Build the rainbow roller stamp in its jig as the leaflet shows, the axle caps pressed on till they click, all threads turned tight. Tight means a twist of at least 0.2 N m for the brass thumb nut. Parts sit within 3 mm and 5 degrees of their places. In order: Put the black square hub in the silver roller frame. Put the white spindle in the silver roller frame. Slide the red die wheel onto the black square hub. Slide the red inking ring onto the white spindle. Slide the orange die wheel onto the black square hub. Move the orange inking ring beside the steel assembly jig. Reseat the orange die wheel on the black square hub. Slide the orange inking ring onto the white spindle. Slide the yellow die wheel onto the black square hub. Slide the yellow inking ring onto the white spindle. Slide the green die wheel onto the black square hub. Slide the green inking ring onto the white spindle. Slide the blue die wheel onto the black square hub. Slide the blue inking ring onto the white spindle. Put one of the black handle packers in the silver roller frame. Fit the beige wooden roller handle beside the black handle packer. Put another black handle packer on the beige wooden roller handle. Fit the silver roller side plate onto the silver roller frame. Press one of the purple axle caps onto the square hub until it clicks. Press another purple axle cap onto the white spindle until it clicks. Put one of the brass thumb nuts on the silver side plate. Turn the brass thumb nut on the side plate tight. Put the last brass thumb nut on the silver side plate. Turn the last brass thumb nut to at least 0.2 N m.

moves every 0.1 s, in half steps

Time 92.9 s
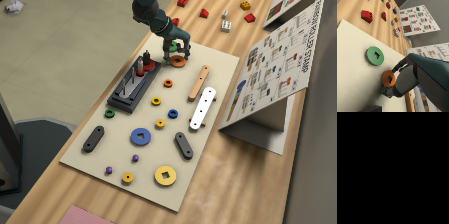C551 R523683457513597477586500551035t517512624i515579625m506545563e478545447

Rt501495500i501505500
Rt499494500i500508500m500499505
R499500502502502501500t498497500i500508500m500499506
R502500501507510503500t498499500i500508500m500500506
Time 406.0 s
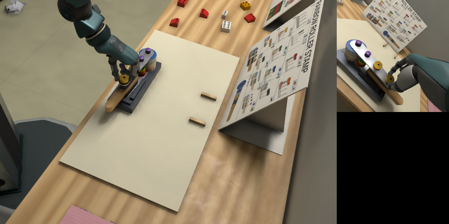C551 R483663411500600500597500474010t509529625i520563625m507545570e475524409

Rt510513497i497489497
Rt504500500i497500500
Rt502498499i498503499
Rt501496499i499504499
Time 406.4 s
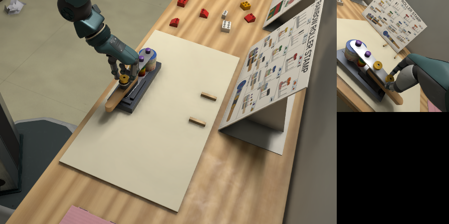C551 R483663411500600500597500474013t514527625i515566626m507545570e475524409

Rt498497500i502503500
Rt492500500i508501500
Rt487504500i513496500
Rt486507500i513493500
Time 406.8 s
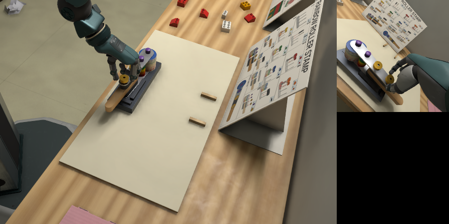C551 R483663411500600500597500474015t506526625i523567625m507545570e475524409

Rt492508500i508493500
Rt501510499i500491499
Rt508512499i495489498
Rt510512499i494489497
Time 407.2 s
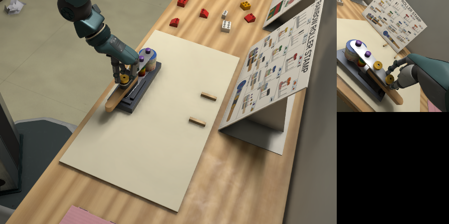C551 R483663411500600500597500474002t500535625i529559625m507545570e475524409

Rt511507500i495492498
Ri495492497
Rt511507499i494492497
Rt512508497i494492496
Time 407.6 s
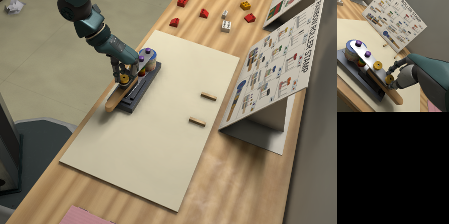C551 R483663411500600500597500474005t503532625i527560626m507545570e475524409

Rt512509497i494492496
Rt512511497i494491496
Rt511512497i494491497
Rt510513497
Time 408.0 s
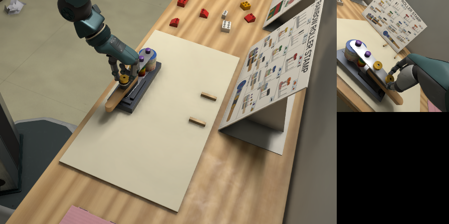C551 R483663411500600500597500474010t510529625i519564626m507545570e475524409

Rt508513496i498489497
Rt503499499i498502499
Rt501496499i499504499
Rt500496500i501504500
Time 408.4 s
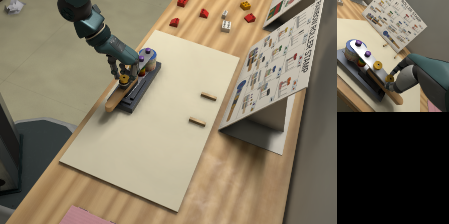C551 R483663411500600500597500474014t514527625i515566625m507545570e475524409

Rt495498500i506502500
Rt489502500i511498500
Rt485507500i513494500
Rt489508500i510493500
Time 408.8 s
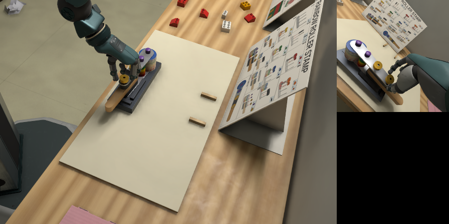C551 R483663411500600500597500474013t504527625i527566625m507545570e475524409

Rt497509500i503492500
Rt505511499i496490498
Rt509512499i493488497
Rt511508499i495492497
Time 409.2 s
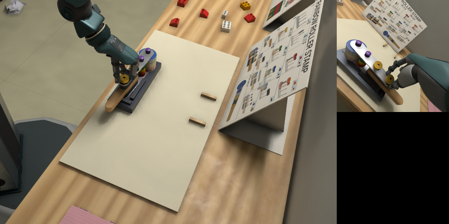C551 R483663411500600500597500474002t501534625i528559625m507545570e475524409

Ri495492497
Rt511507499i495492497
Rt511508498i494492497
Rt511509498i494492497
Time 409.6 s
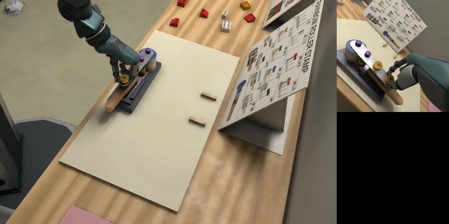C551 R483663411500600500597500474006t504532625i525561626m507545570e475524409

Rt512510497i494492496
Rt512511497i495491496
Rt511512496i495490496
Rt510513497
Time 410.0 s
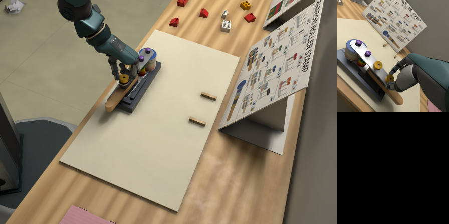C551 R483663411500600500597500474011t511529625i518564625m507545570e475524409

Rt503500500i497500500
Rt501497499i499503500
Rt500496499i500504500
Rt497498500i503503500
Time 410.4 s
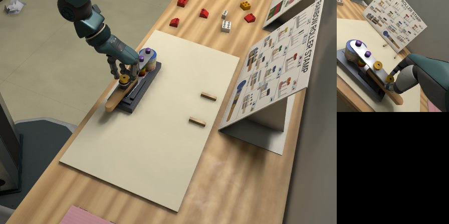C551 R483663411500600500597500474015t514526624i515567625m507545570e475524409

Rt491501500i509500500
Rt486505500i513496500
Rt487508500i513493500
Rt494508500i507492500
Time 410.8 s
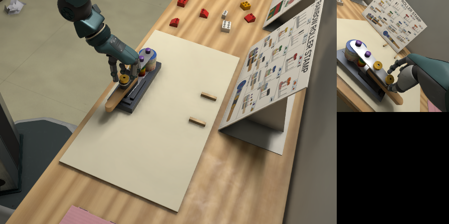C551 R483663411500600500597500474011t500529625i529565626m507545570e475524409

Rt502510500i499491499
Rt509512499i494489497
Rt510511499i494489497
Rt511507499i495492497
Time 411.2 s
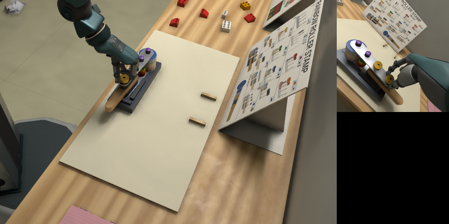C551 R483663411500600500597500474002t501535625i529559625m507545570e475524409

Ri495492497
Rt511507499i494492497
Rt512508498i494492497
Rt512509497i494492496
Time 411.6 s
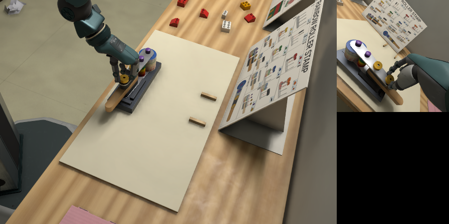C551 R483663411500600500597500474006t504531625i525561626m507545570e475524409

Rt512510497i494491496
Rt512512497i495490496
Ri496489497
Rt509513497i498489497
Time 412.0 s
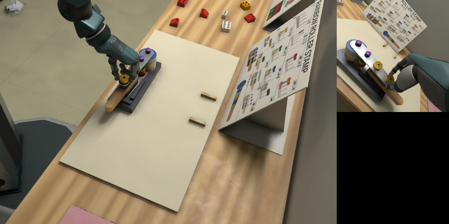C551 R483663411500600500597500474011t512528625i517564626m507545570e475524409

Rt503499499i498502499
Rt501496499i499504499
R500500500t499497500i502504500
Rt494499500i507501500
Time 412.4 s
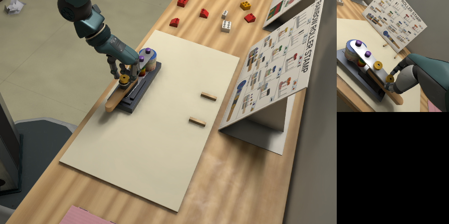C551 R483663411500600500597500474016t514525625i515568625m507545570e475524409

Rt488503500i512497500
Rt485507500i513494500
Rt490508500i509493500
Rt499509499i502492499
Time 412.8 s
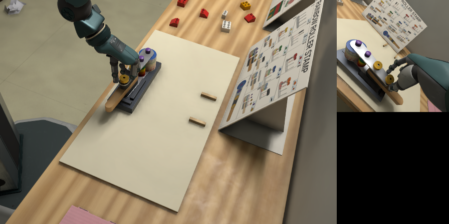C551 R483663411500600500597500474009t499530625i530563625m507545570e475524409

Rt507511499i496489498
Rt509512499i493488497
Rt510507500i494492498
Rt510507499
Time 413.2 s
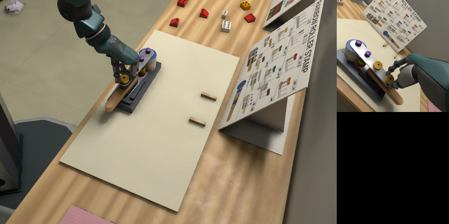C551 R483663411500600500597500474003t501534625i528559626m507545570e475524409

Rt511507499i495492497
Rt511508498i494492496
Rt512509497i494492496
Rt512510497i494492496
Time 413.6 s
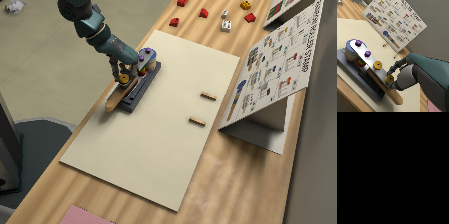C551 R483663411500600500597500474008t505531625i523562626m507545570e475524409

Rt512511497i495491497
Rt511512497i495490497
hold
Rt503500499i497501499
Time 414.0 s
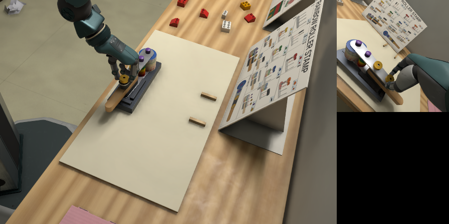C551 R483663411500600500597500474011t514529625i515565626m507545570e475525409

Rt501497500i500504500
Rt500496500
Rt496498500i504502500
Rt490501500i510499500
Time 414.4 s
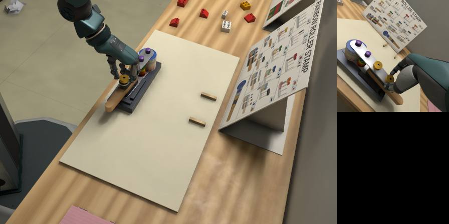C551 R483663411500600500597500474017t514525625i516568625m507545570e475524409

Rt486505500i514495500
Rt487508500i512493500
Rt495509499i505492499
Rt504511499i497490498
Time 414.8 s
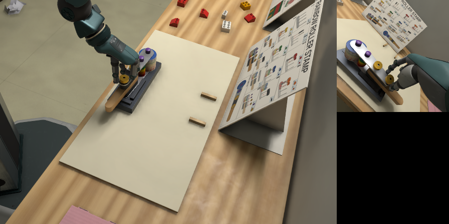C551 R483663411500600500597500474006t498532625i531561625m507545570e475524409

Rt509512499i493488497
Rt511508500i494491498
Ri495492498
Rt511507499i495492497
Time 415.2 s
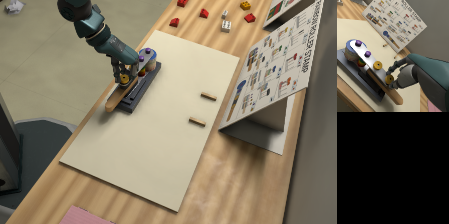C551 R483663411500600500597500474003t502534625i527559626m507545570e475524409

Rt511508498i494492496
Rt512508497i494492496
Rt512509497i494492496
Rt512511497i495491497
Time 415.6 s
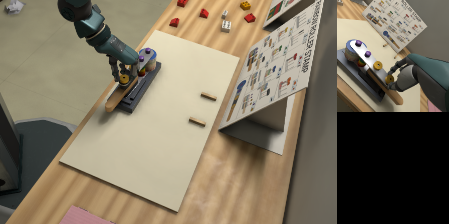C551 R483663411500600500597500474009t506530625i522563625m507545570e475525409

Rt511512497i495490497
Rt510513497
Rt505500500i497500500
Rt502498499i499502499
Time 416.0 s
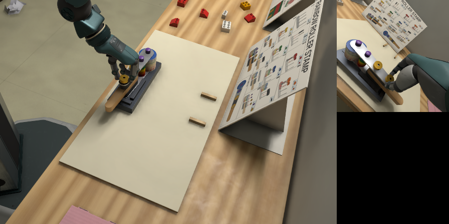C551 R483663411500600500597500474012t514528625i515565626m507545570e475525409

Rt501496499i500504499
Rt498498500i502503500
Rt492500500i508501500
Rt487504500i513496500
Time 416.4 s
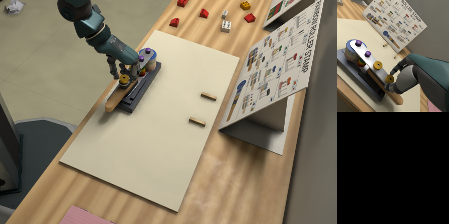C551 R483663411500600500597500474017t511525625i518569625m507545570e475524409

Rt486507500i513493500
Rt492508500i507493500
Rt501510499i500491499
Rt508512499i495489498
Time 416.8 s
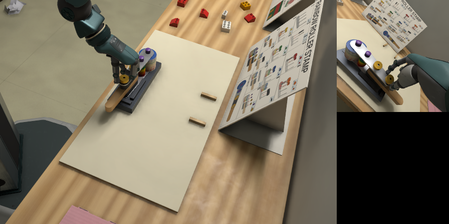C551 R483663411500600500597500474004t499533625i530560625m507545570e475524409

Rt510511499i494489497
Rt510507499i494492497
Rt510507499
Rt511507499i495492497
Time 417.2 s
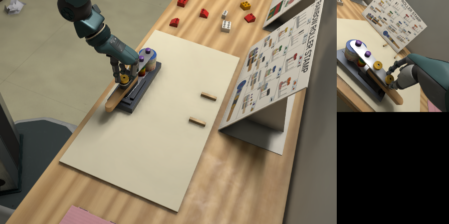C551 R483663411500600500597500474004t502533625i527560626m507545570e475524409

Rt511508498i494492497
Rt512509497
Rt512510497i494491496
Rt512511497i495490496
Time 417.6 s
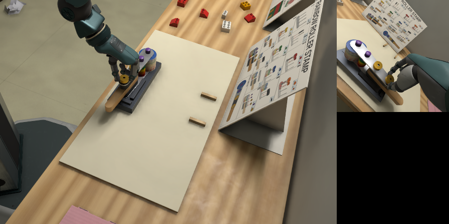C551 R483663411500600500597500474009t507529625i521563626m507545570e475525409

Rt511512497i496490496
hold
Rt504500500i498501500
Rt502496500i499504500
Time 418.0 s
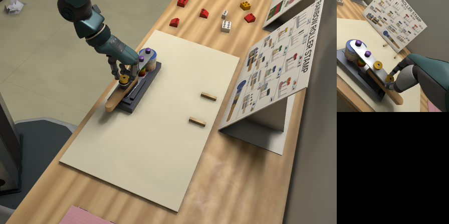C551 R483663411500600500597500474012t514528625i516565626m507545570e475525409

Rt500496500i500504500
Rt495499499i505502499
Rt489502500i511498500
Rt486506500i514494500
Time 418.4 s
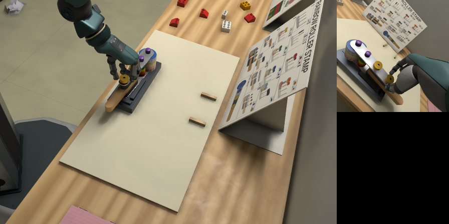C551 R483663411500600500597500474016t509525625i521568625m507545570e475524409

Rt489508500i510493500
Rt496509499i503492499
Rt505511499i497490498
Rt510512499i494488497
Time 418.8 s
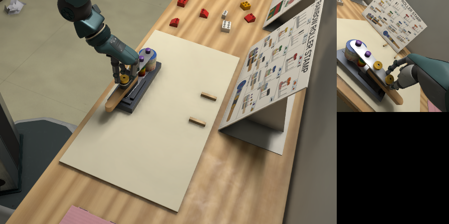C551 R483663411500600500597500474002t500534625i530559625m507545570e475524409

Rt511507500i495492498
Ri494492497
Rt510507499i494492497
Rt511508498i494492497
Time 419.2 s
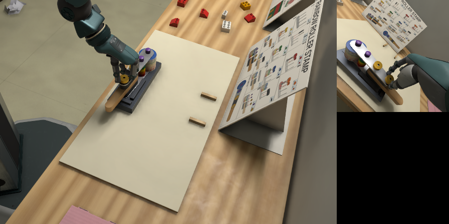C551 R483663411500600500597500474004t503533625i526560626m507545570e475524409

Rt511509497i494492496
Rt512510497i494492496
Rt512511497i495491496
Rt511512497i496490497
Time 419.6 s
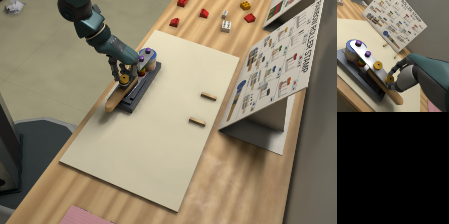C551 R483663411500600500597500474010t509529625i519564625m507545570e475525409

Rt510513497i497489497
Rt504500499i497501500
Rt503497499i499503500
Rt502496500i500504500
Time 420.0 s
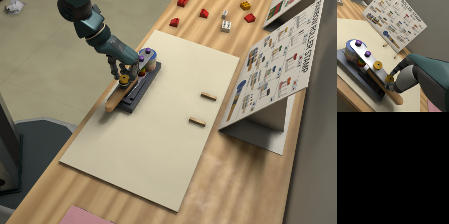C551 R483663411500600500597500474014t514527625i515567626m507545570e475524409

Rt498498500i504502500
Rt491501500i509500500
Rt486505500i513495500
Rt486508500i512493500
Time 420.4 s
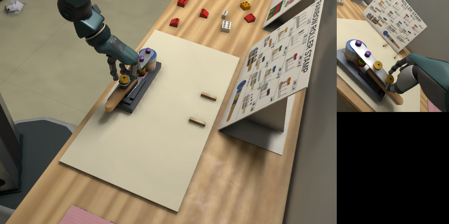C551 R483663411500600500597500474015t506526625i525567626m507545570e475524409

Rt493508499i506492499
Rt502510499i499491498
Rt509512499i494489497
Rt510511499i494489497
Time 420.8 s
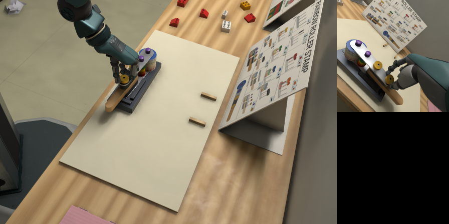C551 R483663411500600500597500474002t500535624i529558625m507545570e475524409

Rt510507500i495492498
Rt511507499i495493497
Rt511507499i494493497
Rt512508498i494492497
